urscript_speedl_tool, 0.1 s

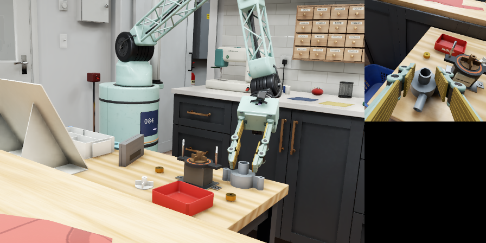R 187 308 1040, -30 53 -79, -93 -1 36, 50. Camera 1196, 1 19 98, 100 -4 0

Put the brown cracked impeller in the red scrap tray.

speedl(in_tool([0.132, 0.021, -0.062, 0.07, -0.06, 0.08]), a=5)
rq_move(214)
